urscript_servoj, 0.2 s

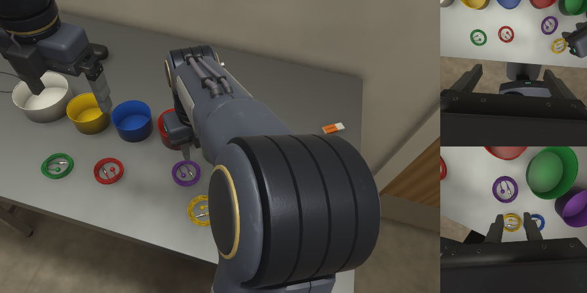R joints -35 42 -10 83 -12 66 -6, 484 -12 132, 0 0 -100, 63 -78 0, 35. L joints -21 12 2 83 -19 93 23, 413 169 314, 0 0 -100, 0 -100 0, 110. Torso joints 512. Camera 151 -139 679, 54 13 -83, 28 -96 4
servoj([-0.6141, 0.7279, -0.1800, 1.4484, -0.2090, 1.1459, -0.1112]) # right
rq_move(174) # right
servoj([-0.3679, 0.2059, 0.0318, 1.4549, -0.3288, 1.6189, 0.4071]) # left
rq_move(0) # left
set_torso([0.512])

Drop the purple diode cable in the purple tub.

servoj([-0.5733, 0.8176, -0.1498, 1.4219, -0.2340, 1.0742, -0.2157]) # right
